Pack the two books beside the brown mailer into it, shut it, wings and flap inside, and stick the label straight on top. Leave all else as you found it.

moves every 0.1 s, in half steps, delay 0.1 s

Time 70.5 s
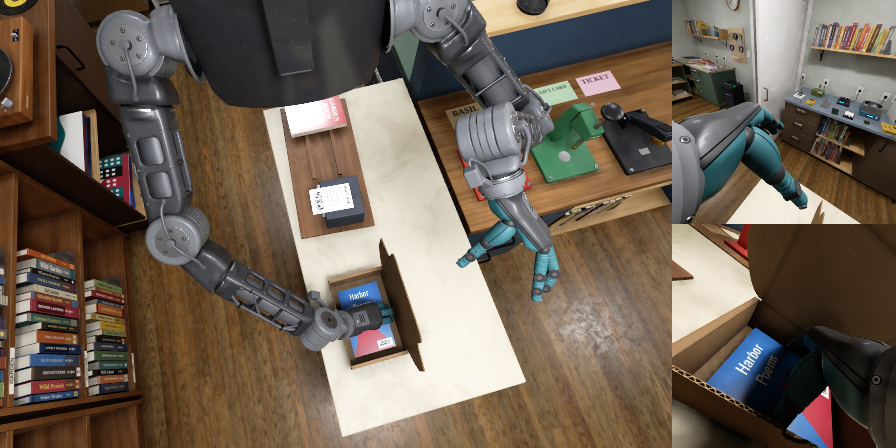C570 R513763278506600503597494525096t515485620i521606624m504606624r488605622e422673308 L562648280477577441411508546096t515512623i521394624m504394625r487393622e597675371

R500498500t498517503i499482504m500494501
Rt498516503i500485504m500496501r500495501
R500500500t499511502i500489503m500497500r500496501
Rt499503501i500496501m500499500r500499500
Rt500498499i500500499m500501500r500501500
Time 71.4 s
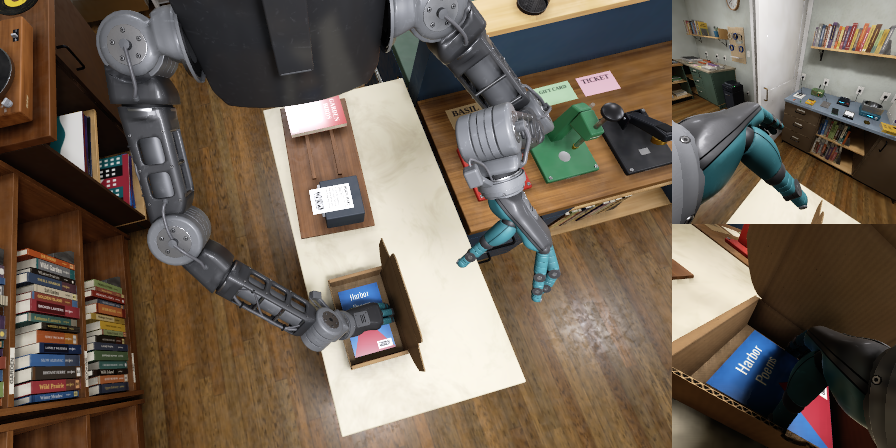C570 R513763278505600503597494525096t515483620i521609623m504606625r487606622e423673308 L562648280477577441412508546096t515512623i521394624m504394625r487393622e597675371

Rt500498499m500502500
Rt500497499
hold
Rm500502499
R500500500500500500500t500497499m500503499
R498494500501500490500t499496499
R498488500504502478500
R496484498505502471500t500497498
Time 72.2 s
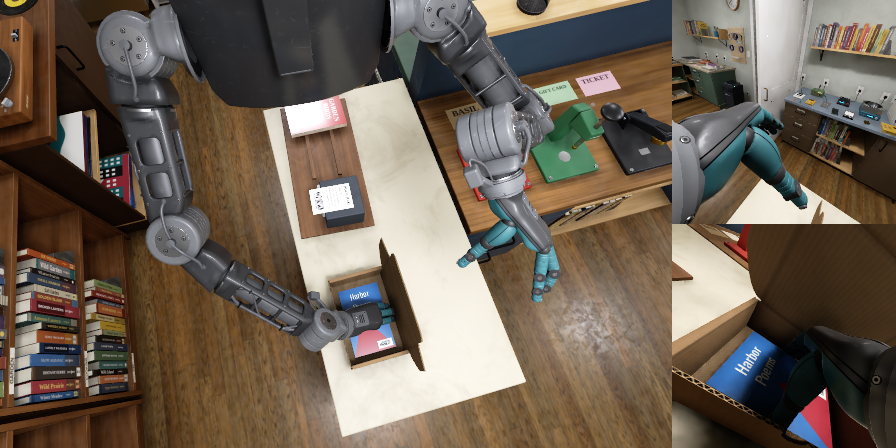C570 R513762278510599504596489525096t515481619i521609623m504606625r487607621e422674309 L563648280477577441412508546096t515512623i521394624m504394625r487393622e597675371

R496484498507500469500m500503499
R496478498509500467500
R498468500509500467500t502498499e478520518
R498460498507500471500t500497499i500499500r500502499
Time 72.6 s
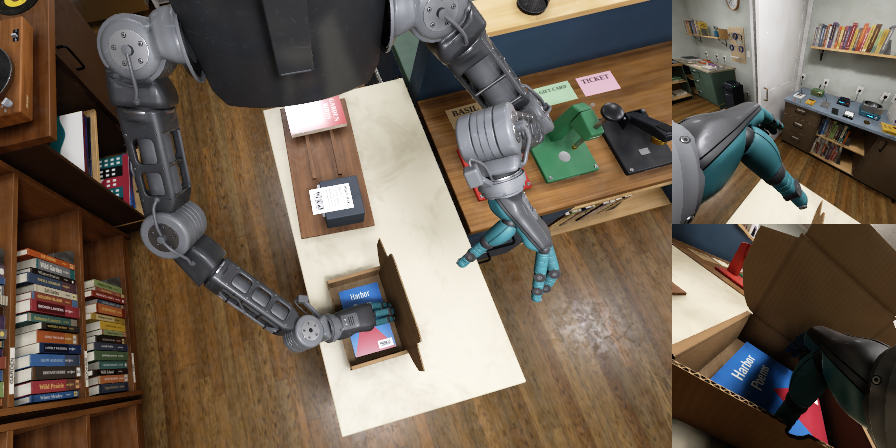C570 R514757278535593510590463523096t515479618i521609623m504609624r487607621e415680314 L562648280476577441412508546096t515512623i521394624m504394625r487393622e597676371

R496450498506500475500t500503501i500496501m500497500r500496500
R496440500505500484500t499506502i500498500m500499499r500505498
R494432499503500492500t500508503i500498500
R494436497t500500501i500505498m500504499
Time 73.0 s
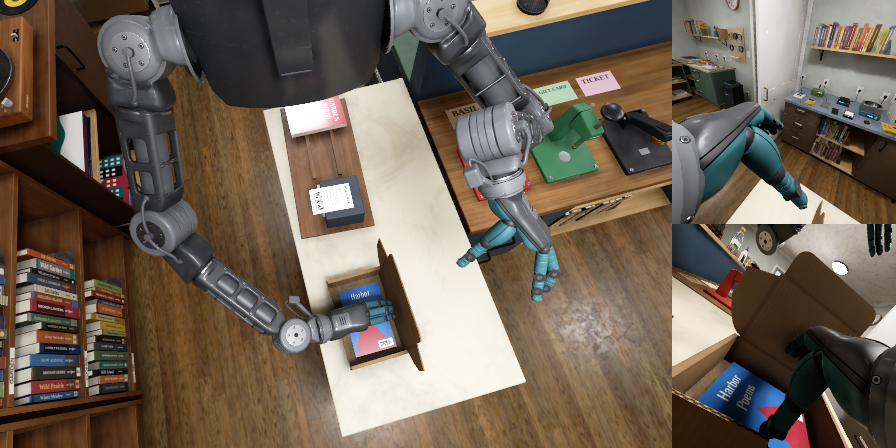C570 R514746278546588513585452522096t515483619i521606623m504608624r487608620e410681315 L562648280476577441412508546096t515512623i521394624m504394625r487393622e597676370

R494448499t500498500i500502500m500502500e470478485
R498470500t500504501i500499501m500499500
Rt500500501i500502499m500501499
hold
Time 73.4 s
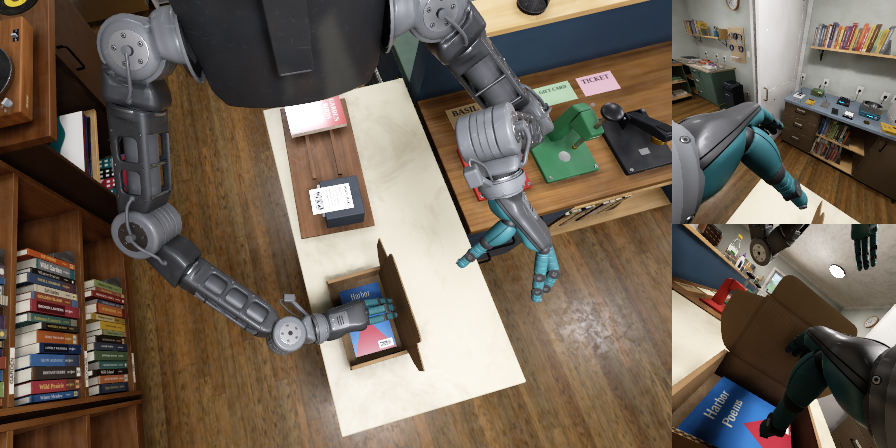C570 R513737278547587513585451522096t515485620i521607623m504609623r487612619e404677313 L562648280476577441412508546096t515512623i521394624m504394625r487393622e597676371

Rt500497499
R496500502500502500500t500495497i500507496m500507497r500506496
R484496520500508502500t500491494i500509494m500509494r500508494
R466494543503514506500t499491495m500508495r500508494
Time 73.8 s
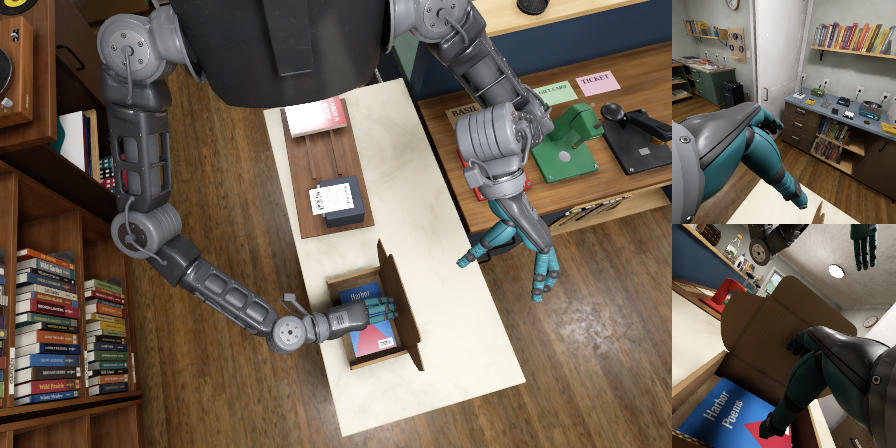C570 R513737278547587512585451520096t515481619i521613620m504614621r487614618e403678313 L563648280477577441412508546096t515512623i521394624m504394625r487393622e597676371

R448490567505520508500t498494497
R437486582505526508500t500498498e390466522
R432484590505528508500e391444514
R436484588505526508500
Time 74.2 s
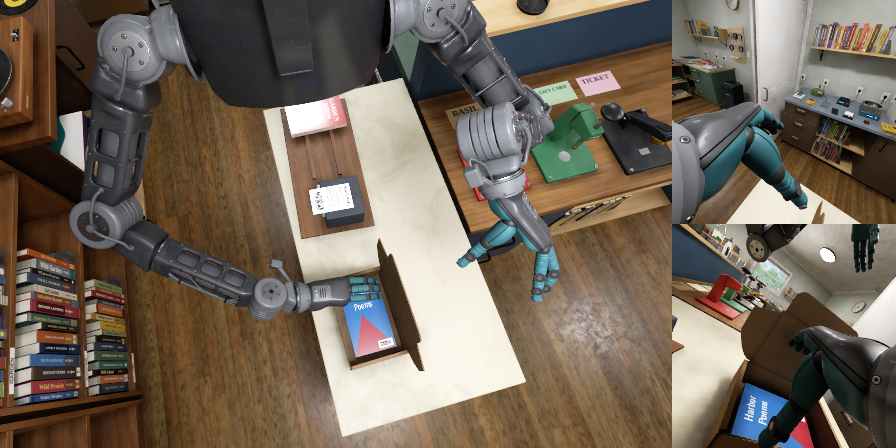C570 R501735293544590507590456505096t514474615i521620615m504620617r487621613e385674317 L562648280476577441412508546096t515512623i521394624m504394625r487393622e597676371

R454490568505520506500
R474490547504512502500e473456490
R483492534504508502500e474506526
R483496530504508504500e469536555
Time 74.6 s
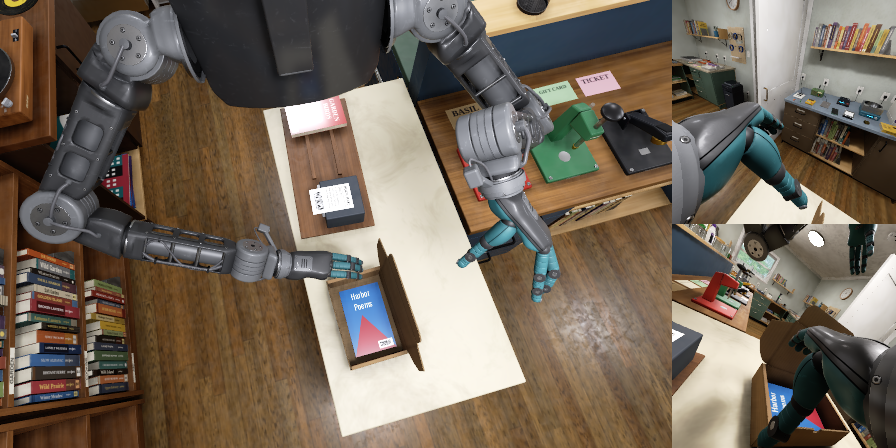C570 R492732306542591504591459492096t515474615i521620615m504620617r487621613e372661316 L562648280476577441412508546096t515512623i521394624m504394625r487393622e597676371

R480500528502510504500
R480496524500510504500
R479496532500512504500
R472498551503516506500e467528575
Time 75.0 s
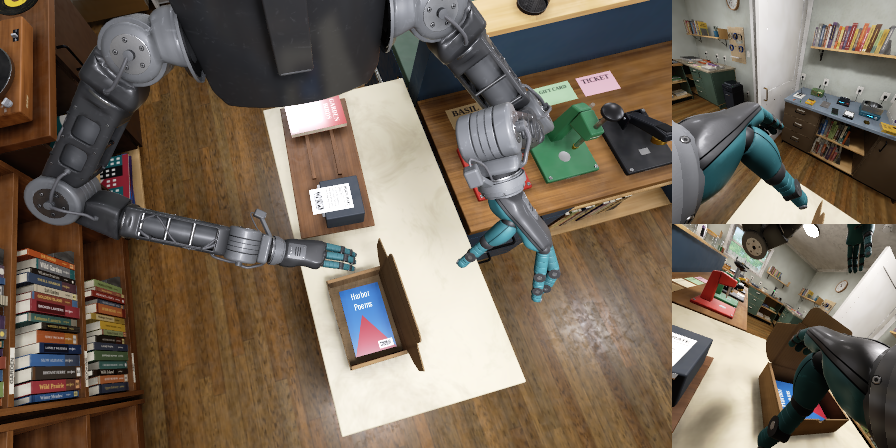C570 R488732312539592503591462485096t515474615i521620615m504620617r487621613e365667327 L562648280476577441412508546096t515512623i521394624m504394625r487393622e597675371

R470500567505520506500e464524586
R469500579505524508500e466524593
R474504593503528510500e473524601
R479508602503532510500e483524602
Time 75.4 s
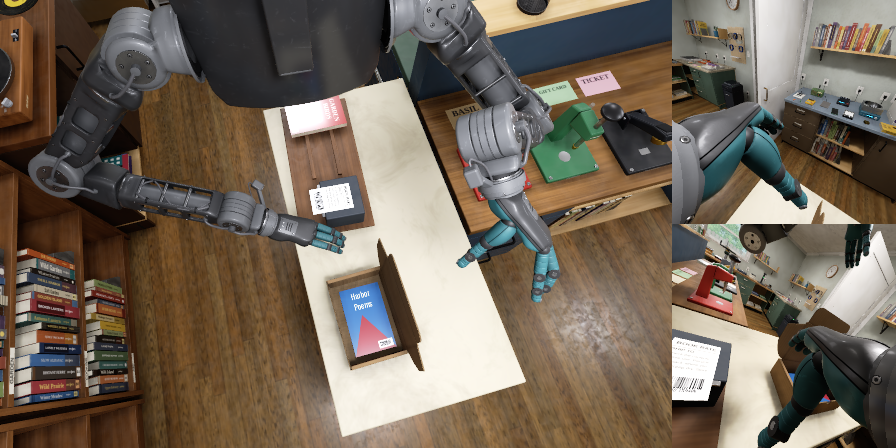C570 R482732327535594500590467471096t515474615i521620615m504620617r487621613e358673345 L562648280476577441412508546096t515512623i521394624m504394625r487393622e597675371

R488510608505532510500e496528611
R494514609505532510500e507530626
R498516611505532510500
R498516613505530510500
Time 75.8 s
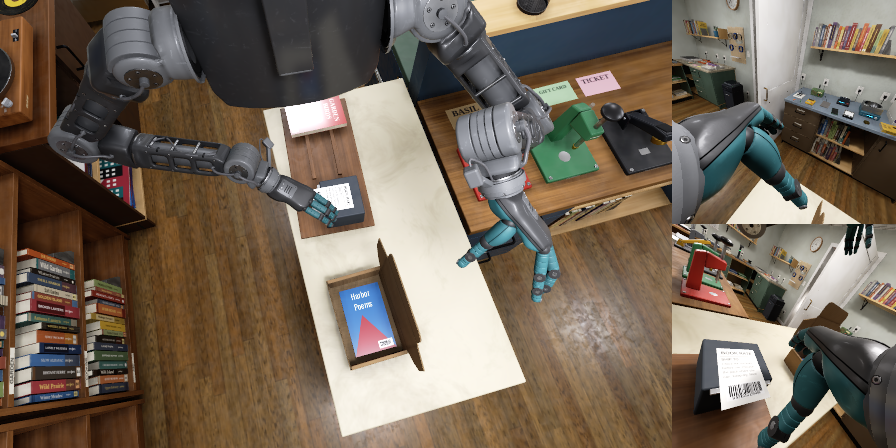C570 R480734350528596496583474450096t515474615i521620615m504620617r487621613e357678368 L562648280476577441412508546096t515512623i521394624m504394625r487393622e597676371

R498518613505530512500
R498518613505530512500e530488630
R498518615505530510500e533478618
R498516613505530510500e536472605
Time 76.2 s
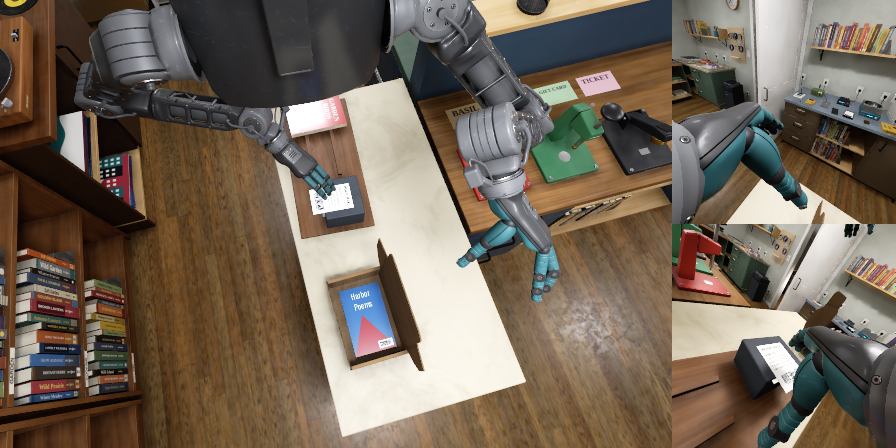C570 R480737375520598495571482432096t515474615i521620615m504620617r487621613e362679397 L562648280476577441412508546096t515512623i521394624m504394625r487393622e597676371

R498516613505530512500e539470595
R500516612505530512500e541474581
R500518614505530510500e541492555
R500516614505528510500e544500542
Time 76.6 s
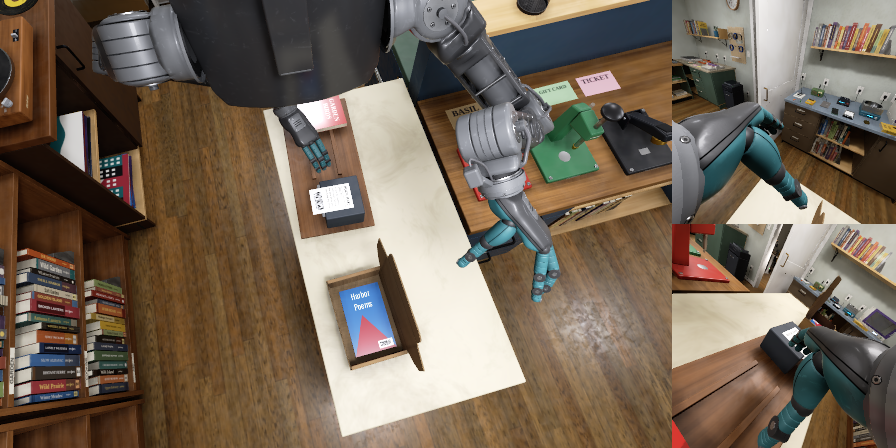C570 R479741399512599496555490417096t515474615i521620615m504620617r487621613e370673417 L562648280476577441412508546096t515512623i521394624m504394625r487393622e597675371

R502516612505528510500e549508534
R502514612507530509500e556502537
R502516610507530509500e560502537
R501514600505526510500e557506529
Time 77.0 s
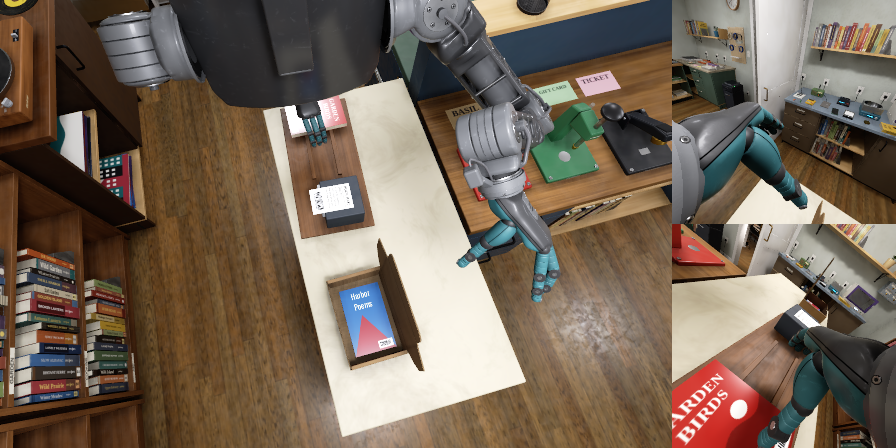C570 R479744423504600497537496407096t515474615i521620615m504620617r487621613e380673425 L562648280476577441412508546096t515512623i521394624m504394625r487393622e597675371

R501512578505520508500
R500506548505512506500
R498502524
hold
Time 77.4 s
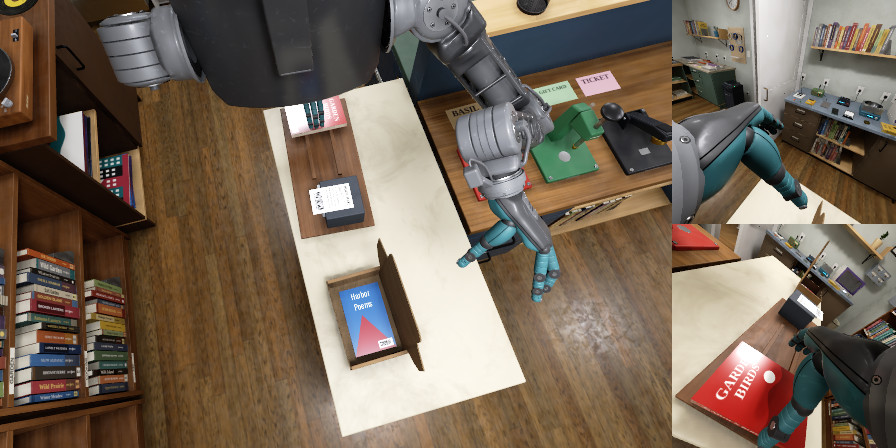C570 R479746437500600499525500403096t515474614i521620615m504620617r487621613e390673431 L562648280477577441412508546096t515512623i521394624m504394625r487393622e597675371

R500502500500500500500
hold
hold
R504518500
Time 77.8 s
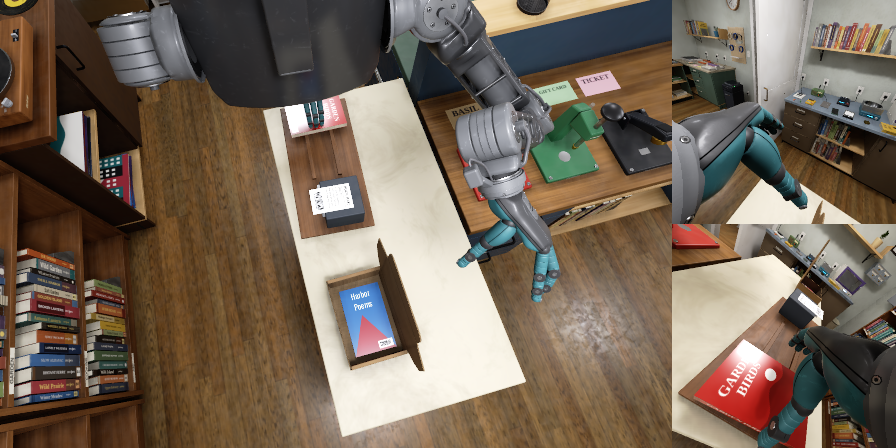C570 R479746437499600499525500403096t515474614i521620615m504620617r487621613e391673431 L562648280476577441412508546096t515512623i521394624m504394625r487393622e597675371

R510538501502500500500
R510546501502500498500
R506544501
R500542500
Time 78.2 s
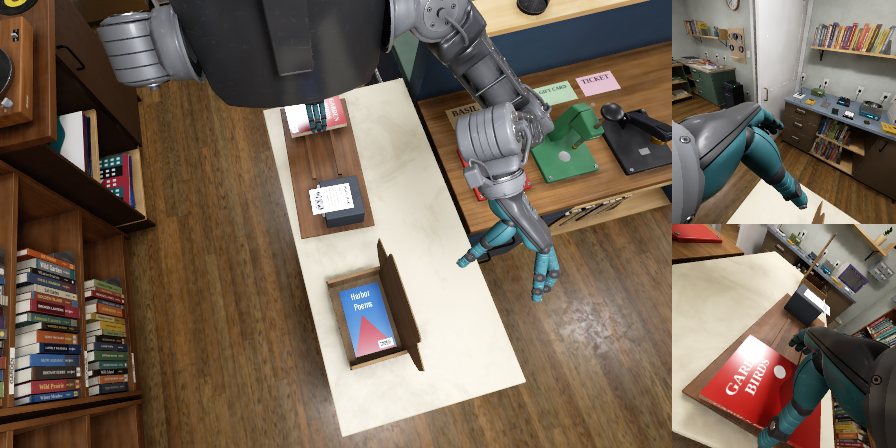C570 R480754438500600500524500403096t515474614i521620615m504620617r487621613e394676430 L562648280476577441411508546096t515512623i521394624m504394625r487393622e597675371

R500536500
R500522498
hold
hold
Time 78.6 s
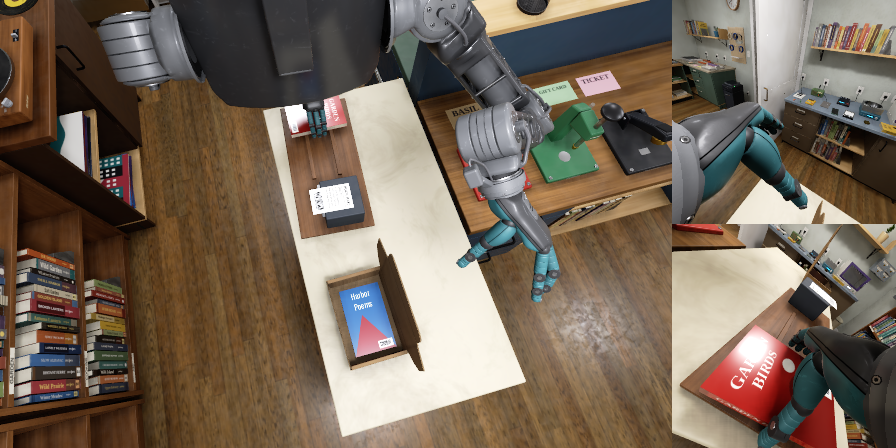C570 R480760437500600500524500403096t515474614i521620615m504620617r487621613e396678429 L562648280477577441411508546096t515512623i521394624m504394625r487393622e597675371

hold
Rt500507505i500489507m500489507r500489508
Rt500509506i500498501m500499500r500494504
Rt500514506i500493503m500496501r500495504
Rt501526507i499489502m500495499
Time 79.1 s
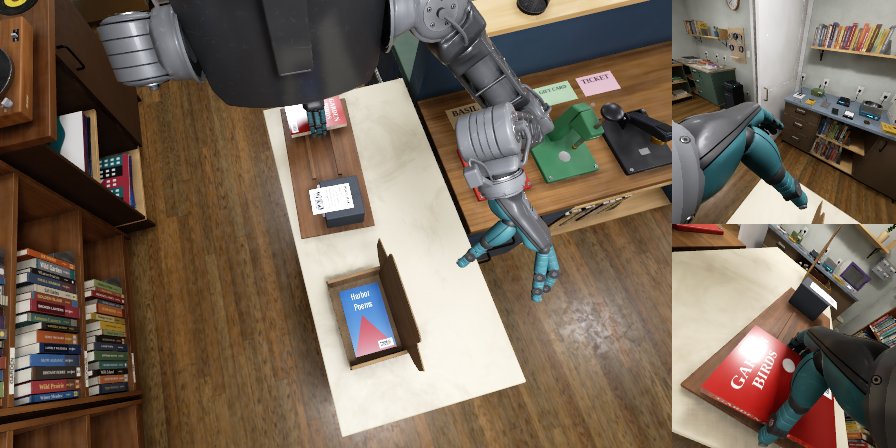C570 R480759438500600500525500403096t515478618i521614619m504615620r487614618e396678429 L562648280476577441412508546096t515512623i521394624m504394625r487393622e597675371

Rt502535506i499482505m500490502
hold
Rt501530504i500481506m500491503r500498501
Ri500479506m500490503r500497501
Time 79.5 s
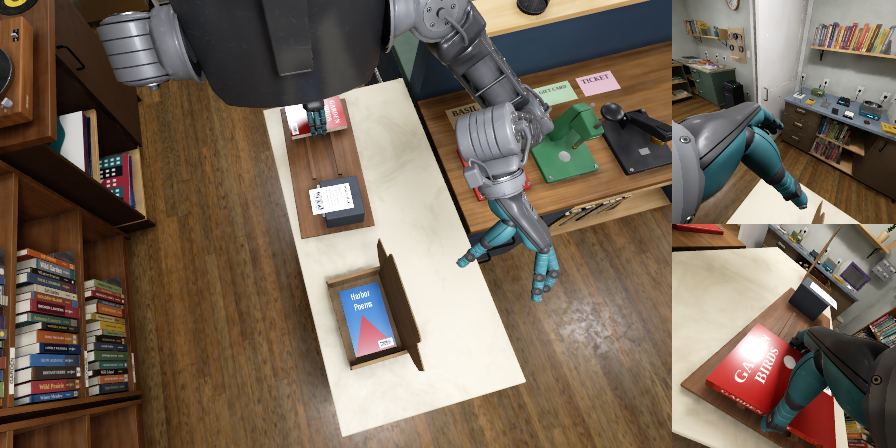C570 R480759438500600500525500403096t515488621i521613619m504613619r487615618e396678429 L562648280476577441412508546096t515512623i521394624m504394625r487393622e597675371

Rt500531503i500478506m500489503r501492503
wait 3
R500500502
R500498502
R500494502
R500492502
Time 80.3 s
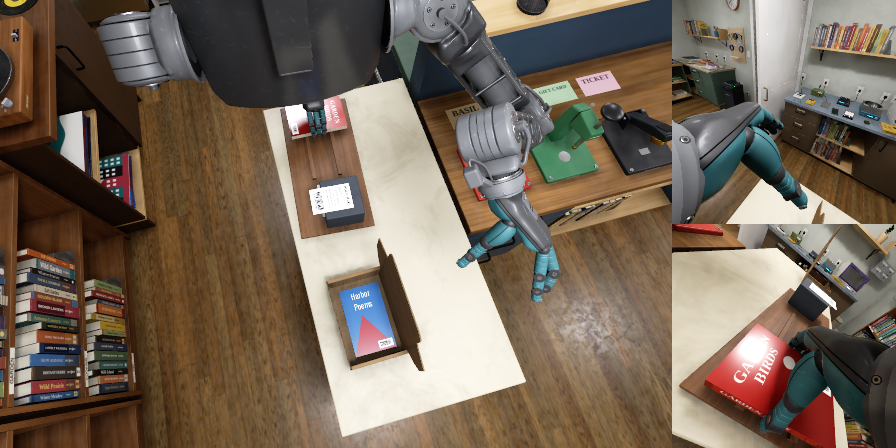C570 R480759437500600500525500403096t516487621i521612620m504612620r488612619e396678429 L562648280476577441412508546096t515512623i521394624m504394625r487393622e597676371

R500490500
R500488500
R500486500
R500484500t498532503r500494502
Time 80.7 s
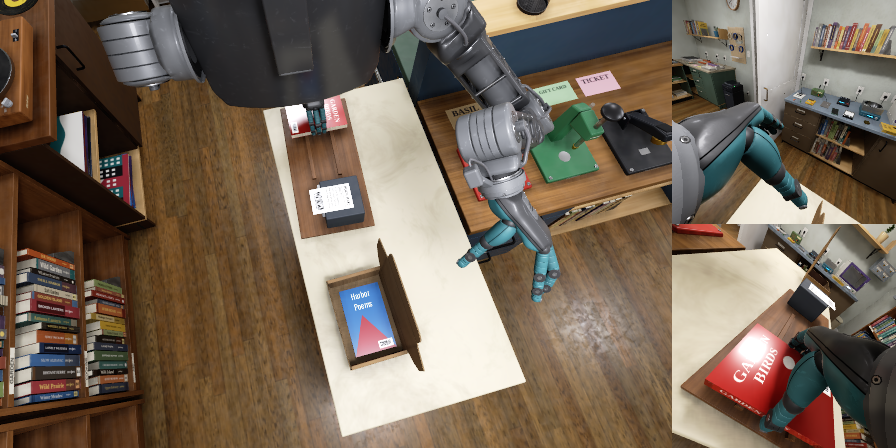C570 R480757438500600500524500403096t516487622i521612619m504612621r488612619e395677430 L562648280477577441412508546096t515512623i521394624m504394625r487393622e597675371

R500488500
Rt497531503m501491502
hold
Rt496530503
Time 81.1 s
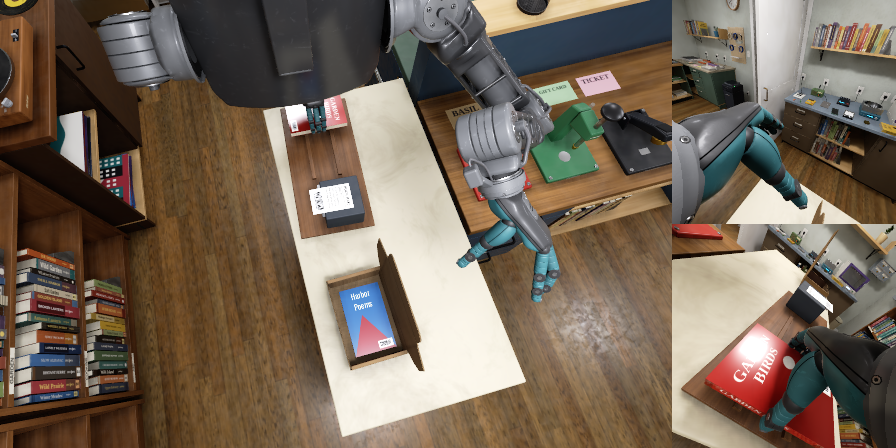C570 R480755438500600500525500403096t516487622i521612619m504612621r487612619e394676430 L562648280476577441412508546096t515512623i521394624m504394625r487393622e597675371

R500496500 L500502500
R500478498t497529503i500480506 L499510494502504500500
R501456494500496500500 L501520488502508500500
R503446466500488498500 L500532482504512500500
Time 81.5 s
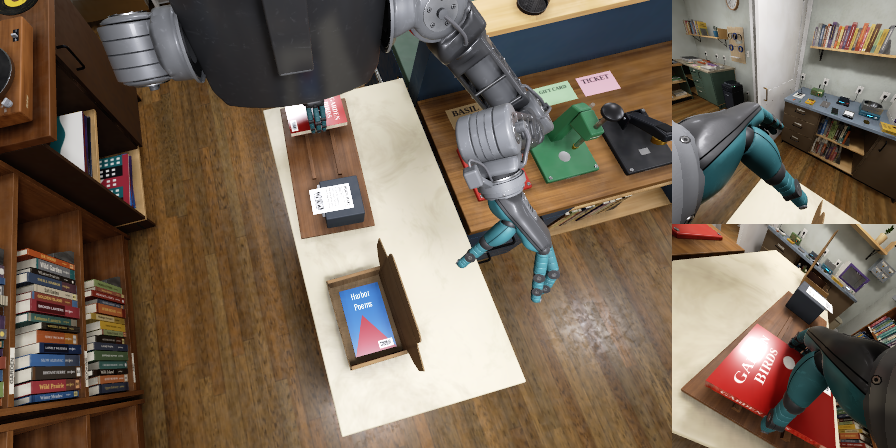C570 R480754437500600500524500403096t515487622i521612619m504612621r487612619e394676430 L562649280476577441412508547096t515512623i521394624m504394625r487393622e597676371

R504448431497478494500t498528503i499480505m500492502 L500540480504514500500
R505458403495470492500t498527503 L500546474506518501500
R509466395493466493500t498526503i499481505m500492501r500494502 L501552472506520501500
R510470391493466493500t498525503e448522438 L501554470506520499500
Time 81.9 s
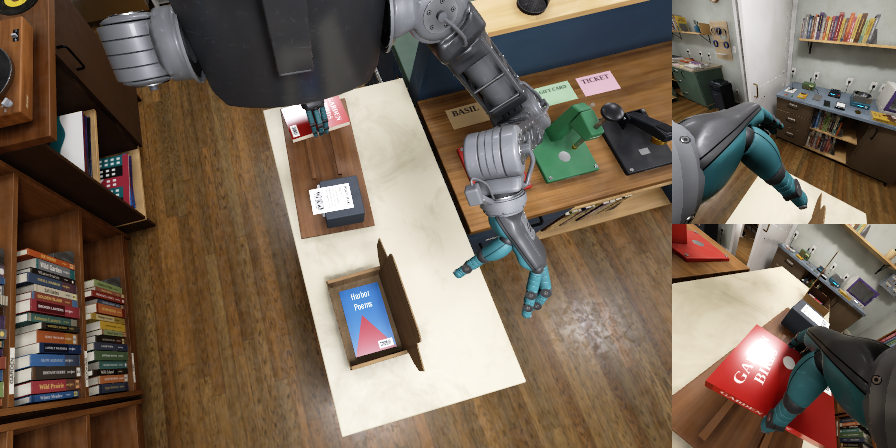C570 R482743423504600499541498409096t515487622i521612620m504612621r487612619e381676423 L562658275469580448418506558096t515512623i521394624m504394625r487393622e597678376

R508472391495466490500 L501554470506520499500
R506472391495466490500 L499554468506520501500
R508470391495466490500 L501556470506520501500
R508470391493466493500 L499556470506522499500
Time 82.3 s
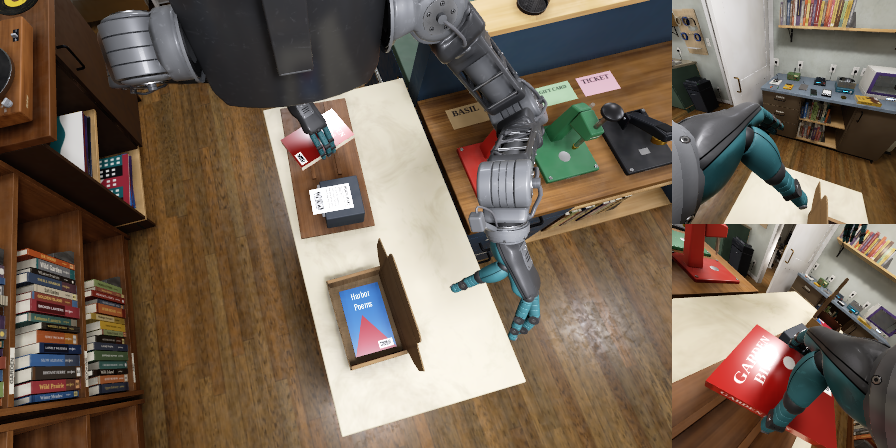C570 R484737400511599498562492422096t515487622i521612620m504612621r487612619e372681409 L562670269462582457428503569096t515512623i521394624m504394625r487393622e596679379

R510470391493466493500t499527503i500480505e472526408 L499556470506522499500
R510470391495464490500 L499554468506520501500
R510470389495464490500 L501554468508520501500
R508470393495464490500 L501554468508520499500
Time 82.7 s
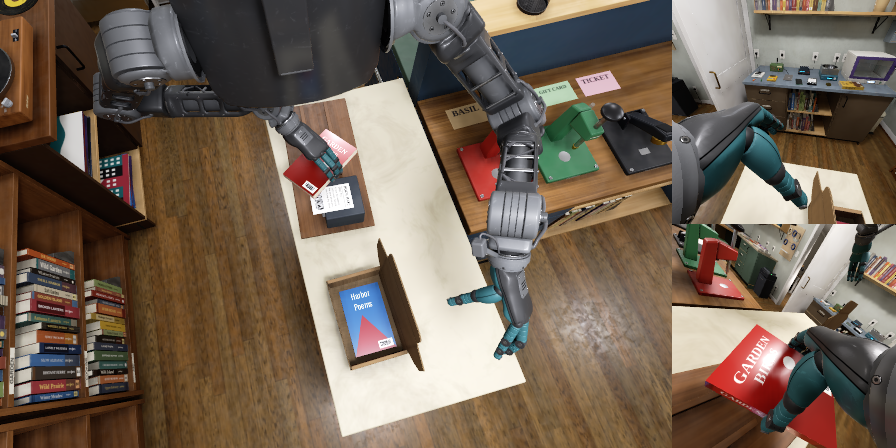C570 R486732379516599498578486438096t515487622i521612620m504612621r487612619e368685394 L562681263456583466438500578096t515512623i521394624m504394625r487393622e596679378

R511470395495464490500 L499556470506520499500
R508470393495464490500 L499556470506520501500
R511470395495464492500 L499556470506522501500
R511474395497466492500e495462358 L499554468506522499500
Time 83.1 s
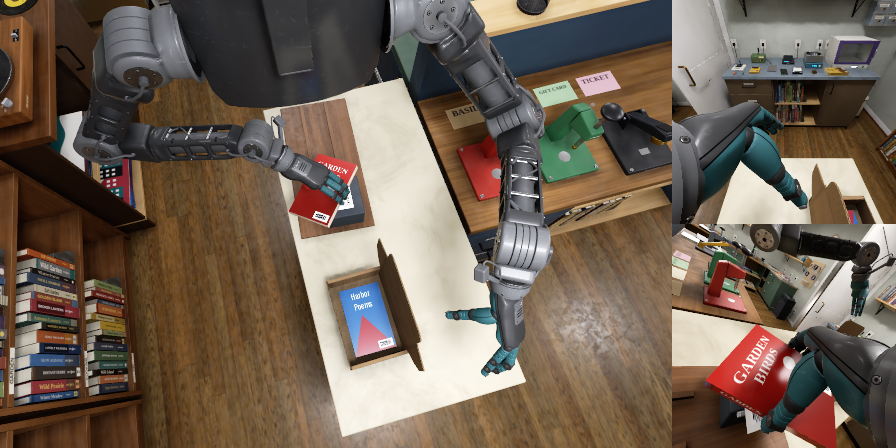C570 R488726353524597499591478464096t515487622i521612620m504612621r487612619e364684360 L562694256451585479452494588096t515512623i521394624m504394625r487393622e594679373

R513478394497466492500 L499554468506520499500
R516486392497466492500 L497554468506520501500
R520494392497468492500 L499556470506520501500
R527504393497472492500 L499554470506520499500
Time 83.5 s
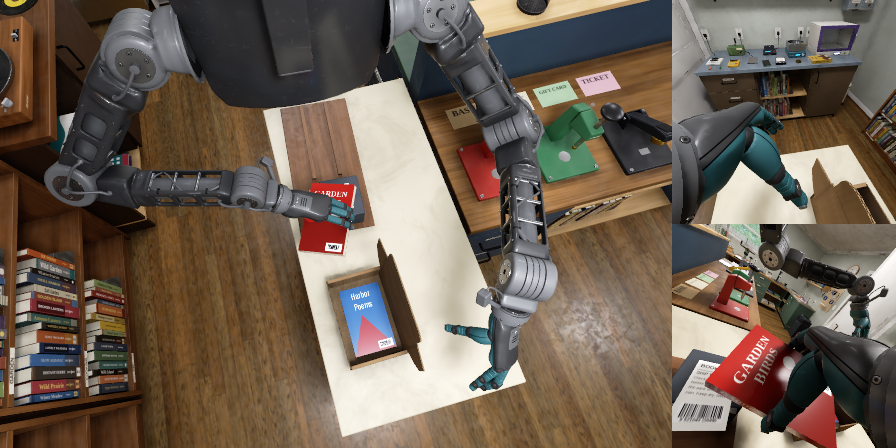C570 R490722333528596503595473485096t515487622i521612620m504612621r487612619e364676339 L561704251449585489464491593096t515512623i521394624m504394625r487393622e592679368

R529512397497474494500 L499554470506520499500
R533522399497478494500 L499554470506520499500
R535530398498480496500e559492446 L499554470506520501500
R537536400498480496500 L499554470506520501500
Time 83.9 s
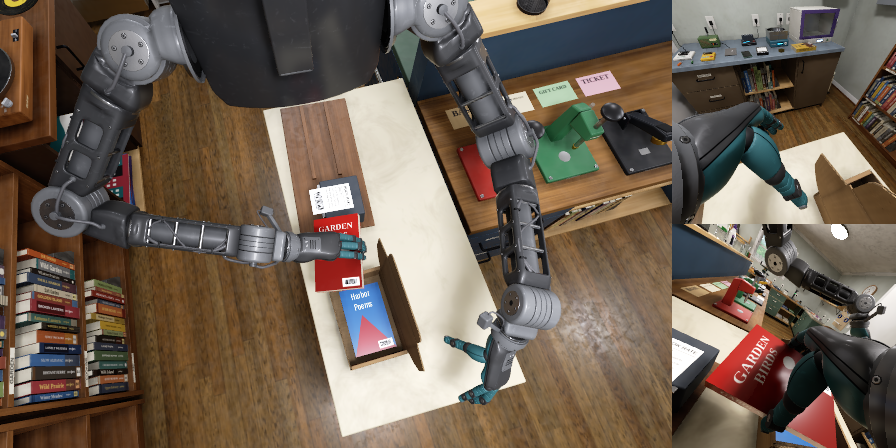C570 R496725311532595506595468504096t515487622i521612620m504612621r487612619e373666319 L561716245448586501479486597096t515512623i521394624m504394625r487393622e587679359

R539538402497480494500 L499552472506518499500
R540536404497482494500 L500548474506516499500
R538536408497484494500 L500540476504514500500
R531530423498486496500 L500532480502512500500
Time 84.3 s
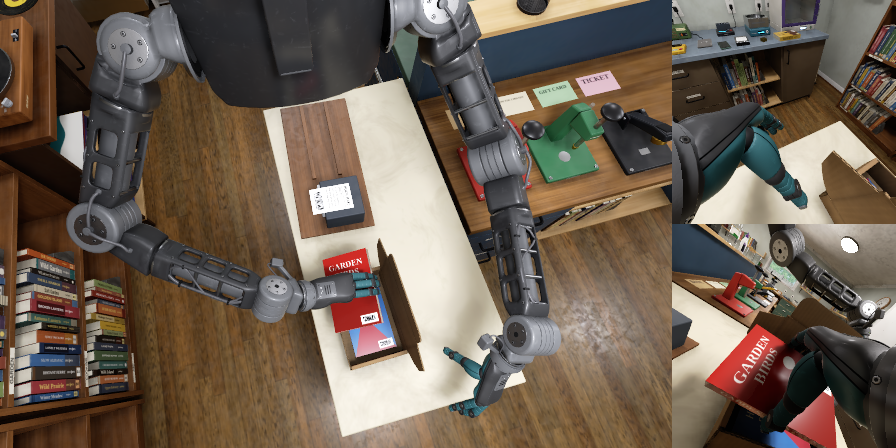C570 R504733290533594509592465517096t515487622i521612620m504612621r487612619e389672313 L561727239448585512492481598096t515512623i521394624m504394625r487393622e580676348

R521522444498490498500 L501524486502508498500
R511512469 L499514494502504500500
R505504488498498500500
R500500498 L500500500
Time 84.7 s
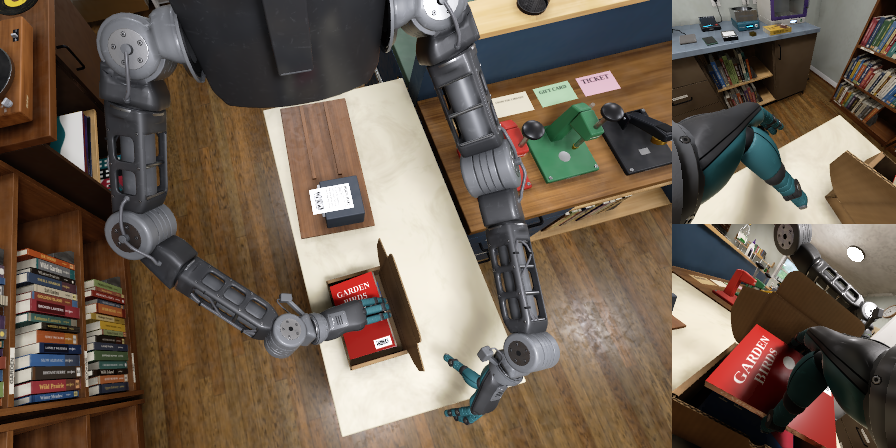C570 R509738277535593511590464525096t515487622i521612620m504612621r487612619e403676311 L561732237449584517499480598096t515512623i521394624m504394625r487393622e575672340

L500498500500500498500
hold
L500500500
R500500500
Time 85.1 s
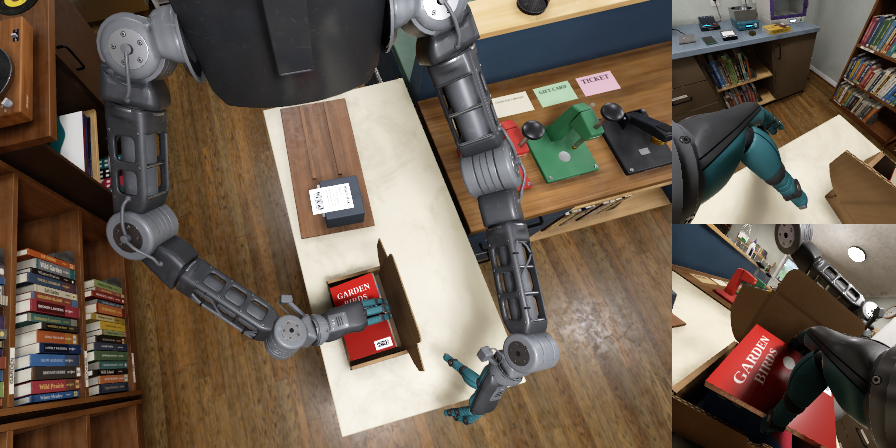C570 R509738277535593511590464525096t515487622i521612620m504612621r487612619e403676311 L561732237450585517499480598096t515512623i521394624m504394625r487393622e575672341

R506510501 L498500498
R514524505 L494502497
R519532506e522510504 L492502497
R512536505500502502500e522508502 L490502497
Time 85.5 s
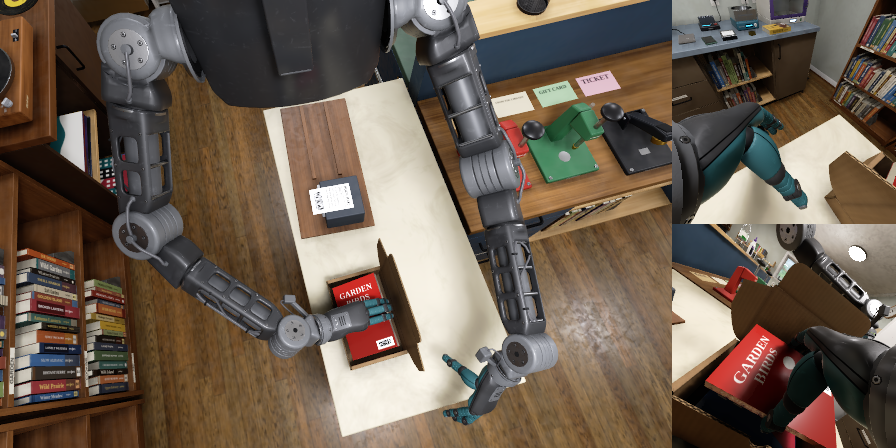C570 R511741278535593511590464526096t515487622i521612620m504612621r487612619e405677312 L560732236450585517499480598096t515512623i521394624m504394625r487393622e574672340

R506536501498502504500t500526503i499479505r500493502e520508502 L488502497
R504538502498500504500e520508504 L486504497
R502538502499500506500 L486504495
R500536500499500506500 L486504495
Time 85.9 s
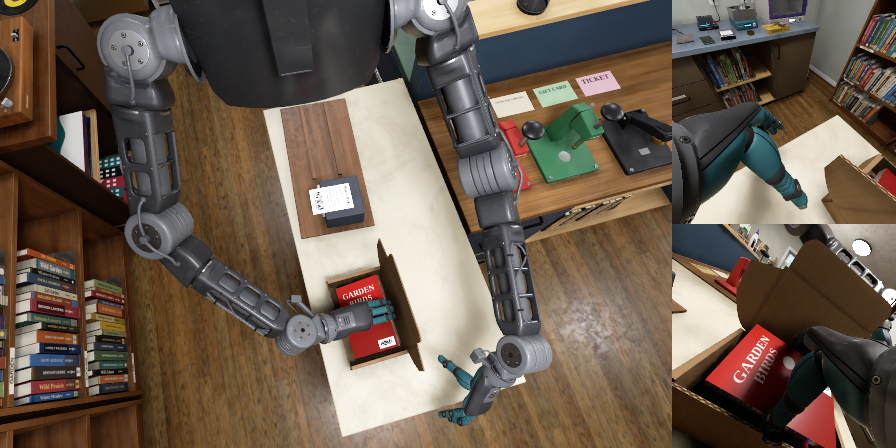C570 R512749278532594510591466525096t516487622i521612620m504612621r487612619e410678313 L557733236450585517499480598096t515512623i521394624m504394625r487393622e573673340

R502528500497500510500 L486502495
R502522500495500516500 L488504497
R500516498494500519500t497527503 L488504495
R500514498494500519500 L490502495
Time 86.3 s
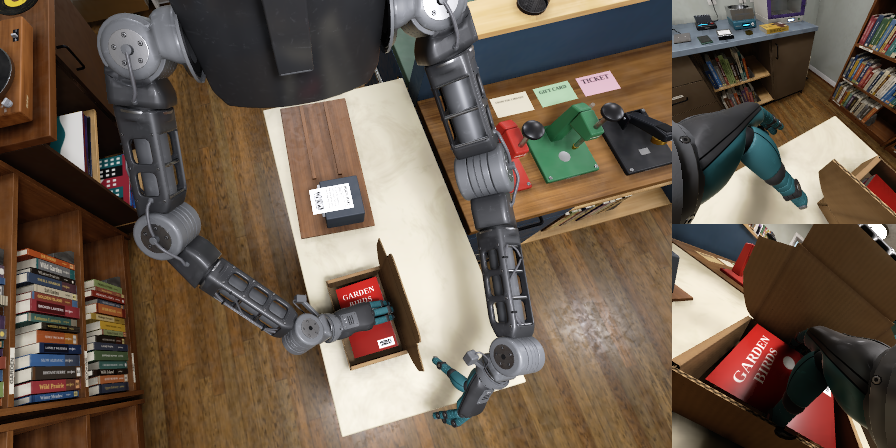C570 R512756278521597508594477526096t516487622i521612620m504612621r487612619e414678312 L554734235450585517499480598096t515512623i521394624m504394625r487393622e571673339

R500514498494500521500 L490502497
R500514500494500521500 L490502497
R500514500494500521500 L492502497
R500514500494500519500 L494502499
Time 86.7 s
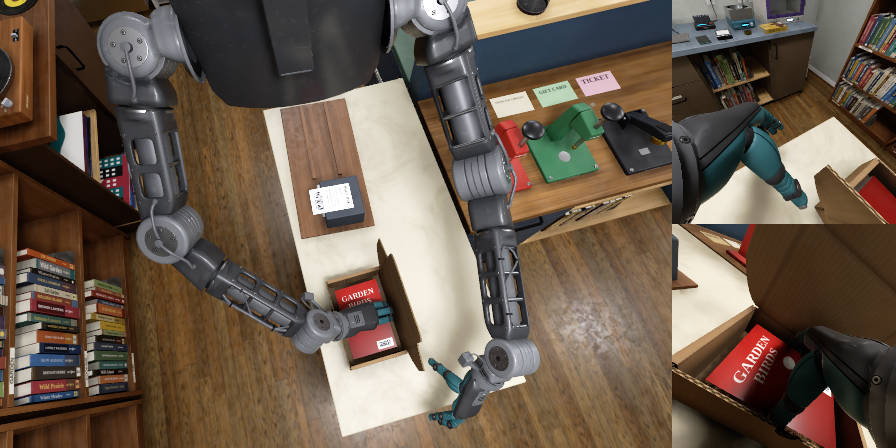C570 R511759278509600504596490527096t515487622i521612620m504612621r487612619e417675310 L552734234450585517499480598096t515512623i521394624m504394625r487393622e570673338

R502510500495500512500 L496502500
hold
hold
hold
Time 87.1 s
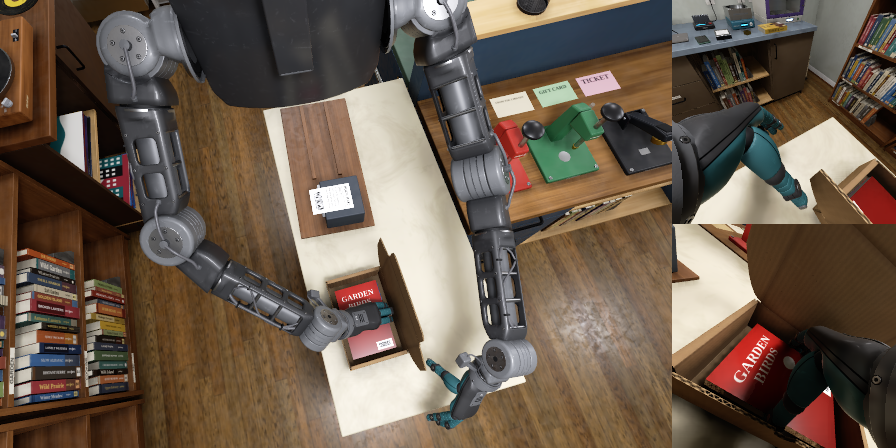C570 R511760277501600501596498526096t515487622i521612620m504612621r487612619e419673308 L551735234450585517499480598096t515512623i521394624m504394625r487393622e570673338

Rt497526502i500478505r501493502 L486502495
L471506489500498502500
L459506486
L461504487
Rt496527503i500477506m500492502 L459502490
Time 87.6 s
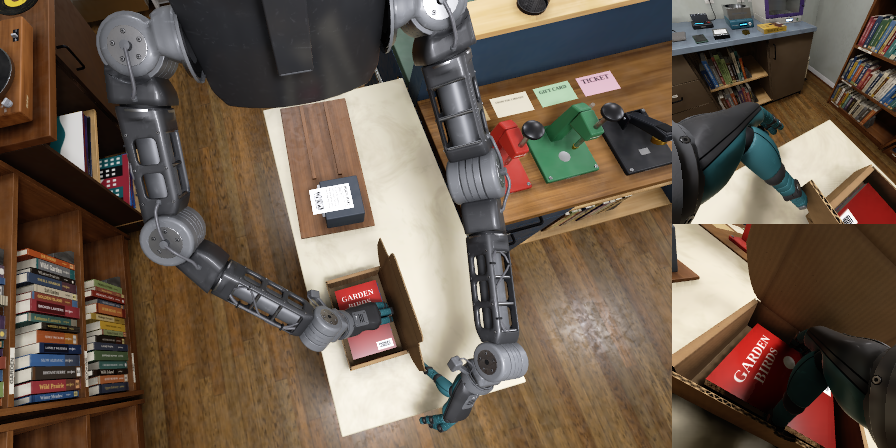C570 R511760277501600501596499526096t516488622i521612619m504612620r487612619e420673308 L546735232449584517498479598096t515512623i521394624m504394625r487393622e567673336

L459500494
R500504502 L460496502t503499501
Rt496526502m500492501 L461494512
Rt496525503 L464494521t507500501
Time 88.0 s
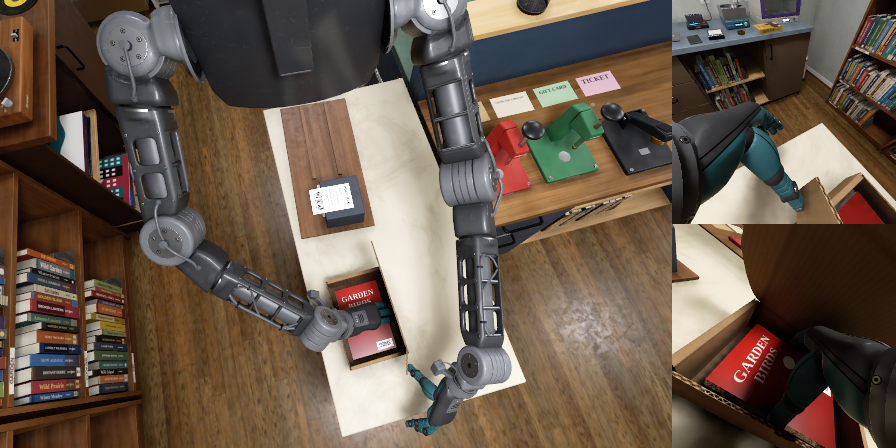C570 R511760277501600501596498526096t516488622i521612620m504612621r488612619e419673308 L538735231449585517498480598096t510512623i521394624m504394625r487393622e563673335

Rt496524503i500478506m500493501 L467494531t508501500e521526534
L473498539t509503500e528526540
L482500542t509504499e526524540
Rt495523503 L488502543t508504499
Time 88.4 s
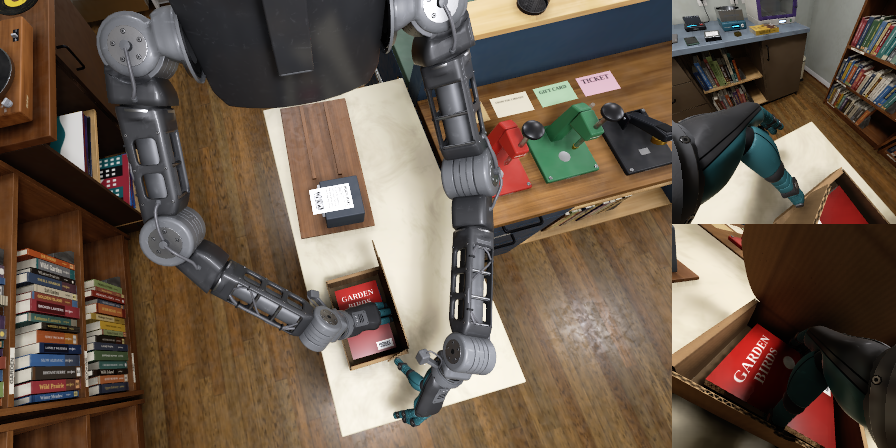C570 R511760277501600501596498526096t516487622i522612620m504612621r488612619e419673308 L532734236449585516498480598096t513509624i521394624m504394625r487393622e567678342

L494500541t504505499
L498500526
Lt500505498
L500500500500500500500t498505498
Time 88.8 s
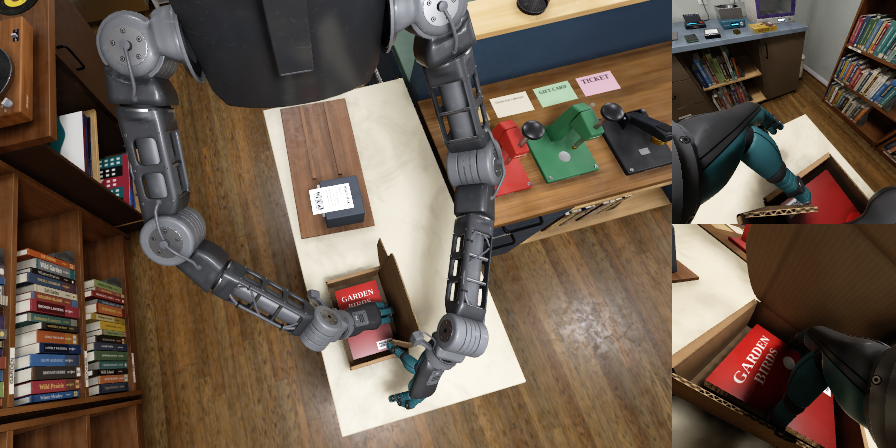C570 R511760277501600501597498526096t515487622i522612620m504612621r488612619e419673308 L530734244449585517498480598096t521511624i521394624m504394625r487393622e571682349

Lt497504498
Lt498504499
Le516488497
L498502502t498503499e530476493
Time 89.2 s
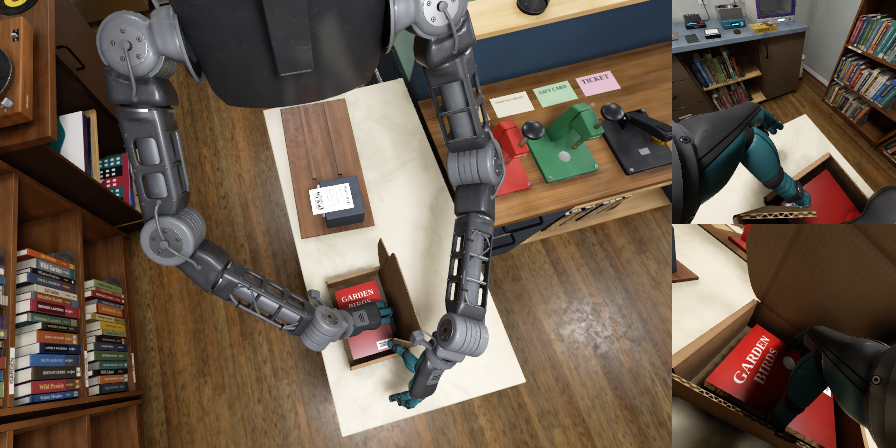C570 R511760277501600501597498526096t515487622i522612620m504612621r488611619e420673308 L530734244449585517498480598096t519513623i521394624m504394625r487393622e571682349

Rt497524503i500479505m500494501 Lt497502499e535468491
L498502502t496502499e533468489
L500502502t496501499e531466487
L500502502t496501499e527466488
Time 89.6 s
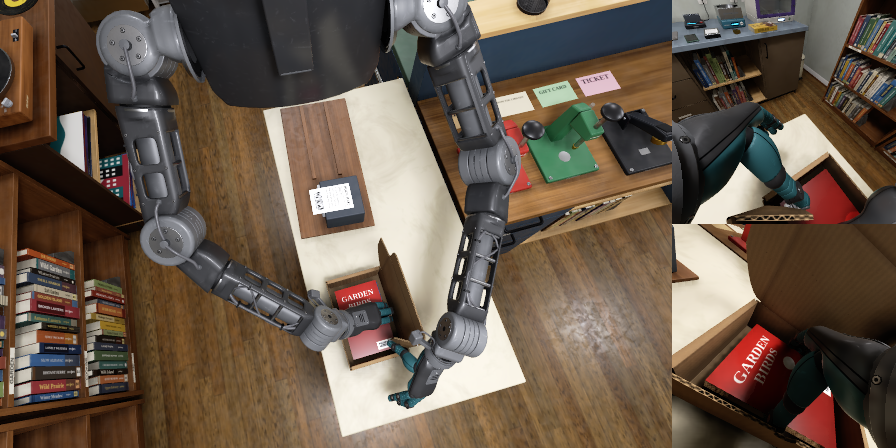C570 R511760277501600501597499526096t515487622i522612620m504612621r488611619e420673308 L530734243449585516498480598096t517514622i521394624m504394625r487393622e578676347

Le525464486
L500502502t497501499e523464484
L500502502t498501500e521464484
L501502494t498500500e508470481
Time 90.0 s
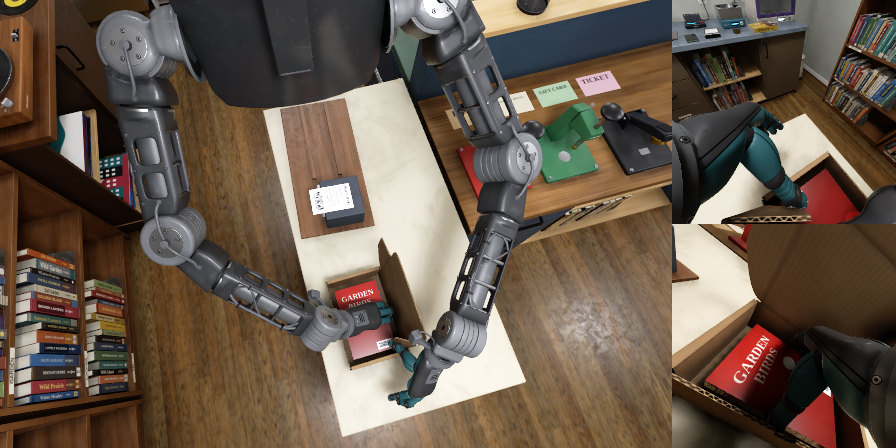C570 R511760277501600501596499526096t515487622i522612620m504612621r488611619e420673308 L530734243449585516497480598096t514513622i521394624m504394625r487393622e584667343

L507502471t499498501e483482471
L518496454496496500500t499497501
L540486452488482503500t500498500
L567480466480470504500
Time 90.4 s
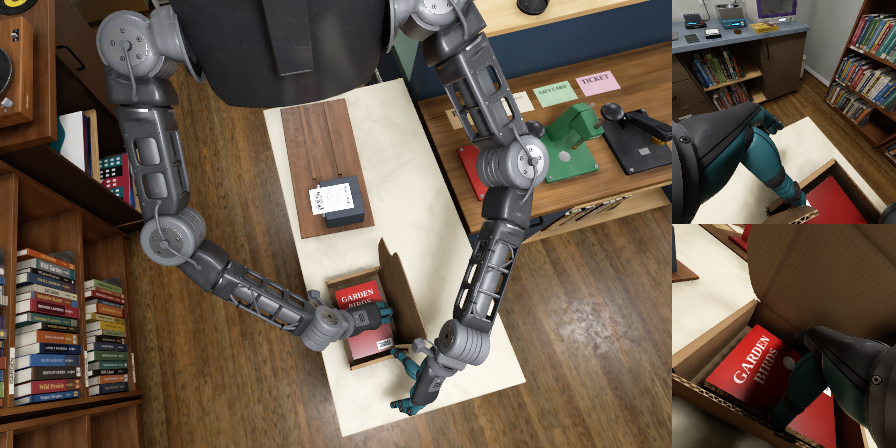C570 R511760277501600501596499526096t515487622i522612620m504612621r488612619e420673308 L533734237449585513495482598096t514510623i521394624m504394625r487393622e582664339

L586480494474464502500t501501500
L591480524472464501500t501503500
L589482552472466503500
L571482570472470503500
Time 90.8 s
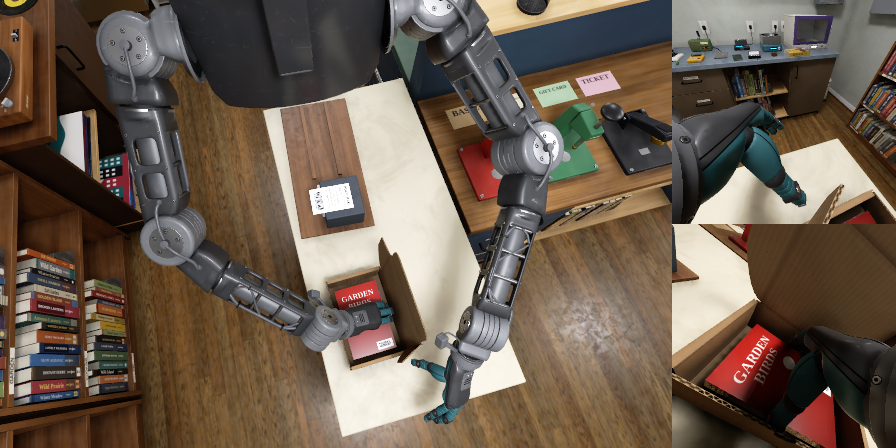C570 R511760277501600501596499526096t515487622i522612620m504612621r488612619e420673308 L551729236448584484471500596096t515511623i521394624m504394625r487393622e596665354

L540488589476474500500
L513490599478478500500
L493492605480482500500e507542626
L481494606482484498500e495538623
